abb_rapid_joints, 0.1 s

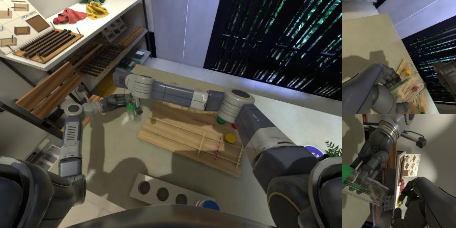R joints -5 67 -79 75 16 -45 -9, 577 203 232, 82 0 -57, 5 100 7, 7, tips 17 31 106, 18 63 108, 7 44 68, -10 41 60, -22 40 54. L joints 66 28 -52 74 92 -72 32, 526 210 147, 5 -100 -2, -87 -5 50, 41, tips 15 -18 124, 21 -74 125, 4 -74 125, -13 -75 122, -27 -71 109. Torso joints 573. Base. Head 0 57. Camera 103 2 670, 54 0 -84, 0 -100 0
T_ROB_R: MoveAbsJ [-4.6,67.2,-78.6,75.3,16.2,-44.6,-9.0], vmax, fine, tool0;
T_ROB_R: g_MoveTo 7.1;
T_ROB_R: Set_thumb [17.2,31.2,106.4];
T_ROB_R: Set_index [17.7,62.7,108.3];
T_ROB_R: Set_middle [6.7,43.9,68.4];
T_ROB_R: Set_ring [-9.6,41.4,60.1];
T_ROB_R: Set_little [-21.9,40.3,54.4];
T_ROB_L: MoveAbsJ [65.6,27.5,-52.3,73.6,91.8,-71.5,31.5], vmax, fine, tool0;
T_ROB_L: g_MoveTo 40.7;
T_ROB_L: Set_thumb [15.1,-18.3,124.1];
T_ROB_L: Set_index [20.9,-73.9,125.4];
T_ROB_L: Set_middle [4.5,-74.2,125.5];
T_ROB_L: Set_ring [-12.5,-74.8,121.5];
T_ROB_L: Set_little [-27.3,-70.7,108.8];
Set_torso [572.7];
Set_base [0.0,0.0,0.0];
Set_head [0.0,57.3];

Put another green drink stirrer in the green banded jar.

T_ROB_R: MoveAbsJ [4.2,68.4,-80.0,81.8,22.5,-45.0,-12.5], vmax, fine, tool0;
T_ROB_R: g_MoveTo 7.5;
T_ROB_R: Set_thumb [17.3,30.8,106.5];
T_ROB_R: Set_index [17.6,62.9,108.2];
T_ROB_R: Set_middle [6.7,43.9,72.7];
T_ROB_R: Set_ring [-10.6,41.4,64.1];
T_ROB_R: Set_little [-22.0,40.4,56.6];
T_ROB_L: MoveAbsJ [65.8,27.2,-52.5,74.4,91.4,-71.4,32.0], vmax, fine, tool0;
T_ROB_L: g_MoveTo 25.7;
T_ROB_L: Set_thumb [17.1,-57.3,110.1];
T_ROB_L: Set_index [20.9,-54.0,120.3];
T_ROB_L: Set_middle [3.5,-62.2,121.5];
T_ROB_L: Set_ring [-11.5,-68.8,120.5];
T_ROB_L: Set_little [-26.3,-68.7,108.8];
Set_torso [571.8];
Set_head [0.0,57.1];
